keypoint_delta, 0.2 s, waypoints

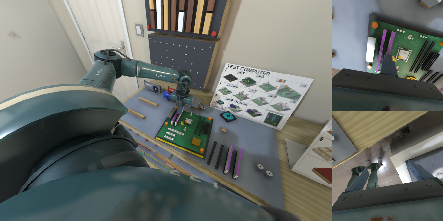R 503 329 -125, 0 100 0, 69 0 -72, 110. L 79 449 449, 0 100 0, 91 0 -42, 0. Base. Head 46 44. Camera 545, 0 70 71, 100 0 0

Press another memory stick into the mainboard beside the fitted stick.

R499500500 L500504500500500500500500500 B500500499 E499500
